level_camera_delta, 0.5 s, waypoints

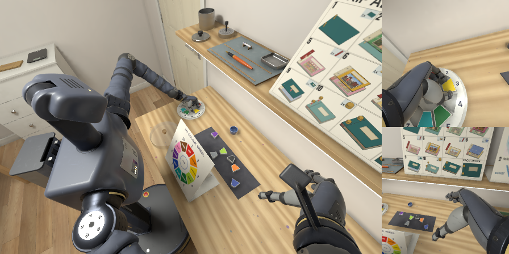R 173 389 133, -19 82 54, 94 0 34, 96, tips 15 -12 123, 21 106 124, 4 106 125, -13 107 122, -28 104 102. L -50 884 860, 25 93 -29, -75 -1 -66, 16, tips 15 -25 124, 15 -67 125, 7 -45 63, -10 -43 56, -22 -42 51. Camera 915, -8 78 62, 100 10 0

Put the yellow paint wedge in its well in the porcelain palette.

R500500501t500500500 L500499500500500500503t500503500i500497500r500500500l500500500
